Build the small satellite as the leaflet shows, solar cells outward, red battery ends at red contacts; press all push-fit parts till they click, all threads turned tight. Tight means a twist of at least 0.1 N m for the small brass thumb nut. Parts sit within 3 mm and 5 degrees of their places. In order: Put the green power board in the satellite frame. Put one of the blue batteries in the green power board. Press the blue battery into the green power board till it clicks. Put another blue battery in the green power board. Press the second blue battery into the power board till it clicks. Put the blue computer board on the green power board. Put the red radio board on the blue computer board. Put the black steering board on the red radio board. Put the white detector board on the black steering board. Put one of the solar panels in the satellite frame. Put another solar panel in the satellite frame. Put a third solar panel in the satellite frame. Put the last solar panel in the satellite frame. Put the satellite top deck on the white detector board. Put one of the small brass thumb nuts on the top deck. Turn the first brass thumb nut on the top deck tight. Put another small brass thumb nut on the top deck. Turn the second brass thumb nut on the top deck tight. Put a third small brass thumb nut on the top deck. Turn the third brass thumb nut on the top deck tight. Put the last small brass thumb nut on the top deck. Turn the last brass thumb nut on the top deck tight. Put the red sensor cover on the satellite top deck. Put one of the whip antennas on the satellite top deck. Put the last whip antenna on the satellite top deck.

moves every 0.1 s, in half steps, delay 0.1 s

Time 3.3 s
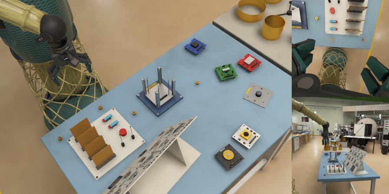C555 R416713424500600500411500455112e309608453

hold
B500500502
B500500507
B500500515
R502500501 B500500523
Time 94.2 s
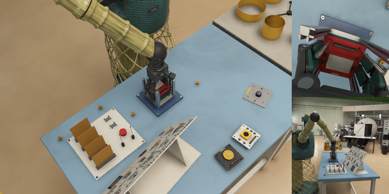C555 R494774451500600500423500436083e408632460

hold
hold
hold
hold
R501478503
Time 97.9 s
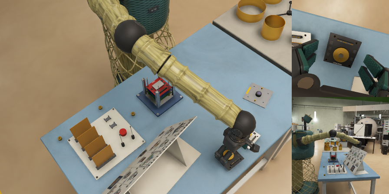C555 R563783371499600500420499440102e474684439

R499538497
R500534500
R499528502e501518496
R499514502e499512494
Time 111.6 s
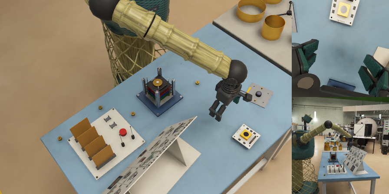C555 R562760408499600502429501430102e458652448

R602540436e602588492
R583558450498498499500
R559574463
R534568479497498498500
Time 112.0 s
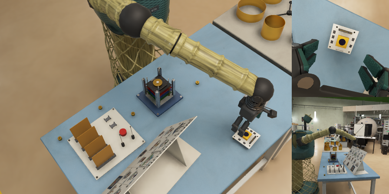C555 R583773395499600503430501428102e482675446

R513550492
R501526498
hold
hold
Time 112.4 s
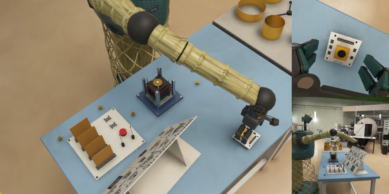C555 R584779394500600501431501428102e485679446

hold
R499514497
R498528496
R498540496e502524494
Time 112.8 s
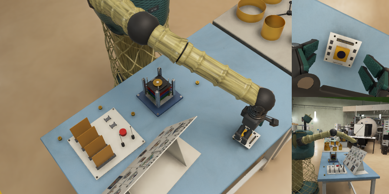C555 R584782393500600501431501428102e485681446

R499540497e502524494
R500534500e503520495
R502526501497500501500e504514498
R501516503
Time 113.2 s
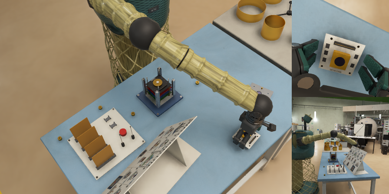C555 R584790393500600501431500428102e486686445

hold
hold
R500498500500500500460
R500500500500500500460
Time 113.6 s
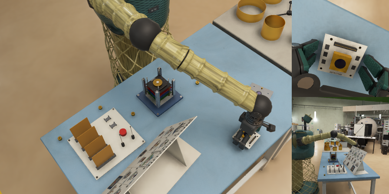C555 R584790393500600500431500428099e486686445

R500500500500500500460
R500500500500500500460
R500500500500500500490
R500500500500500500490
R500500500500500500490
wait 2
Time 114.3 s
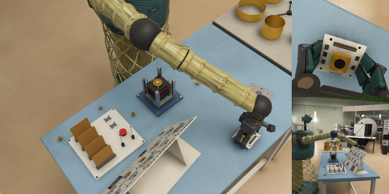C555 R584790393500600500431500428083e486686445

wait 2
R499476502
R495450504
R482420512
R467404523
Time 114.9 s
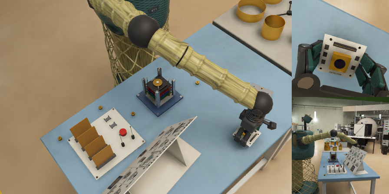C555 R582781394500600500431500428083e483679446

R440404539500502500500e425406504
R417420555502504501500e406406503
R401440563
R395452569504504501500
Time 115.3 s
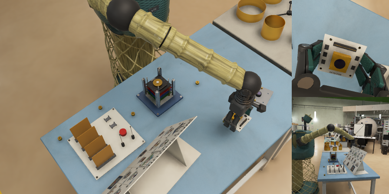C555 R566764404500600499429500429083e465658447

R394458570e396422518
R391460571503504502500e396430521
R391460571e395436525
R391460571502504501500e396440531
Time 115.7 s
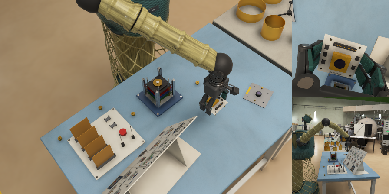C555 R546756417501600500428500431083e447645451

R391460571502504501500e395446537
R391458571503504502500e395452540
R392460569502504504500e394458542
R394460570502504504500e394462546
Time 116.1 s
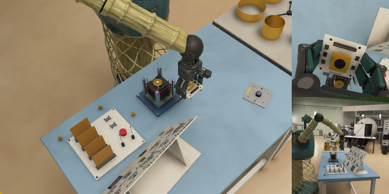C555 R523748432501600500426501433083e424632459

R396464567503504502500e394470549
R403470564502504501500e398478547
R416498556501504503500e420490535
R434528544
